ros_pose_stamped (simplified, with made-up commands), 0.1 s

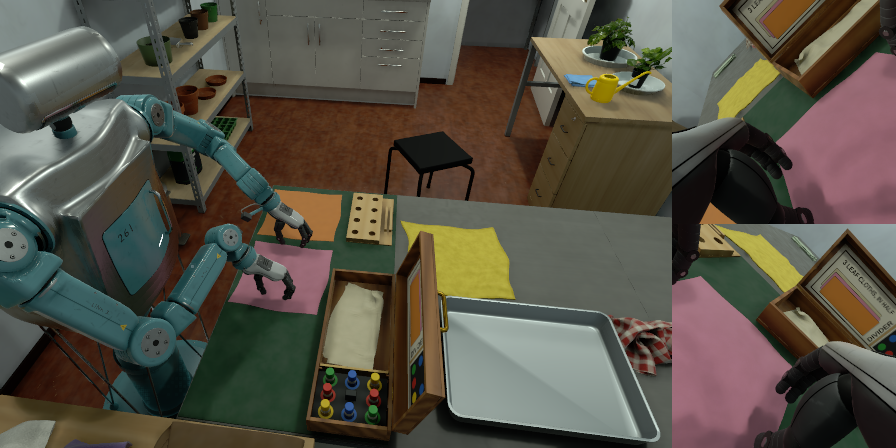R 408 71 46, 0 0 -100, 100 1 0, 46, tips 15 16 125, 21 77 125, 4 77 126. L 415 268 46, 0 0 -100, -100 0 0, 46, tips 15 -17 124, 21 -77 126, 4 -77 125. Base. Camera 668 -634 927, -10 75 -66, 99 13 0
right_pose: {position: {x: 0.4082, y: 0.0713, z: 0.0456}, orientation: {x: -0.705, y: -0.709, z: 0.002, w: 0.001}}
right_gripper: {position: 0.0458}
right_thumb: {thumb_x: 0.0151, thumb_y: 0.0161, thumb_z: 0.1247}
right_index: {index_x: 0.0213, index_y: 0.0769, index_z: 0.1253}
right_middle: {middle_x: 0.0041, middle_y: 0.0769, middle_z: 0.1256}
left_pose: {position: {x: 0.4145, y: 0.2684, z: 0.0457}, orientation: {x: 0.707, y: -0.707, z: 0.000, w: 0.002}}
left_gripper: {position: 0.0455}
left_thumb: {thumb_x: 0.0152, thumb_y: -0.0167, thumb_z: 0.1241}
left_index: {index_x: 0.0212, index_y: -0.0771, index_z: 0.1256}
left_middle: {middle_x: 0.0039, middle_y: -0.0773, middle_z: 0.1251}
base: {forward: 0.0000, left: 0.0000, turn_left: 0.000}

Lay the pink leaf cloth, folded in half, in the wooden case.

right_pose: {position: {x: 0.4073, y: 0.0703, z: 0.0266}, orientation: {x: -0.705, y: -0.709, z: 0.001, w: 0.002}}
right_gripper: {position: 0.0461}
right_thumb: {thumb_x: 0.0152, thumb_y: 0.0159, thumb_z: 0.1247}
right_index: {index_x: 0.0212, index_y: 0.0766, index_z: 0.1253}
right_middle: {middle_x: 0.0042, middle_y: 0.0765, middle_z: 0.1255}
left_pose: {position: {x: 0.4145, y: 0.2674, z: 0.0267}, orientation: {x: 0.707, y: -0.707, z: 0.000, w: 0.001}}
left_gripper: {position: 0.0458}
left_thumb: {thumb_x: 0.0153, thumb_y: -0.0164, thumb_z: 0.1241}
left_index: {index_x: 0.0212, index_y: -0.0776, index_z: 0.1255}
left_middle: {middle_x: 0.0040, middle_y: -0.0777, middle_z: 0.1250}
base: {forward: 0.0000, left: -0.0001, turn_left: 0.000}
